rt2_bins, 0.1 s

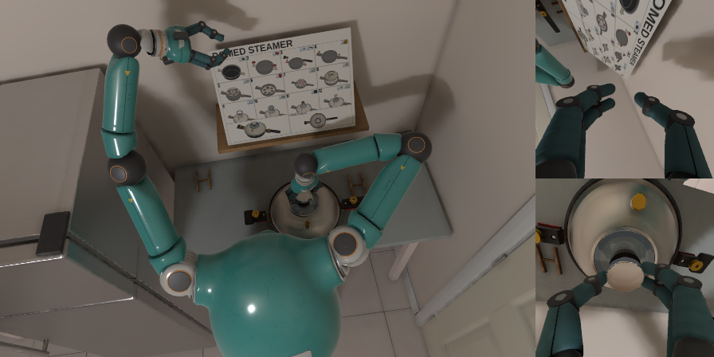R 311 -146 1026, 13 5 -99, -24 97 2, 43, tips 0 -31 145, 12 30 147, -12 29 146. L 482 16 1557, 33 -81 -48, 89 10 44, 26, tips 0 22 146, 12 -21 147, -12 -21 147. Base. Camera -318 -95 2178, 53 5 -85, -11 -99 -12

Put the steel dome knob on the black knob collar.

0 128 128 128 128 128 138 163 128 127 128 128 129 128 128 129 128 128 128 128 128 128 128 202 128 128 128 128 128 128 128 128 128 128 128 128
